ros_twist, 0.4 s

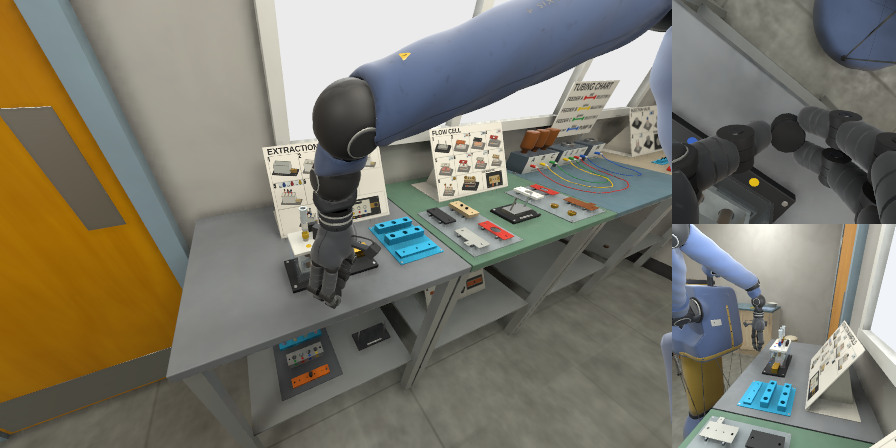R 477 -12 974, 0 0 -100, -83 55 0, 17, tips 0 -20 176, 15 20 178, -15 18 178. Base. Head -1 34. Camera 144 -5 1376, 82 -2 -57, -2 -100 0

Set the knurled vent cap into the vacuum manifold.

twist: {linear: {x: 0.075, y: -0.153, z: 0.111}, angular: {x: 0.01, y: 0.01, z: 1.04}}
gripper: {position: 0.002}
thumb: {thumb_x: 0.000, thumb_y: 0.002, thumb_z: 0.000}
index: {index_x: 0.000, index_y: 0.000, index_z: 0.000}
middle: {middle_x: 0.000, middle_y: -0.004, middle_z: 0.000}
cmd_vel: {linear: {x: 0.000, y: 0.000}, angular: {z: 0.000}}
head: {pan: 0.00, tilt: 0.00}
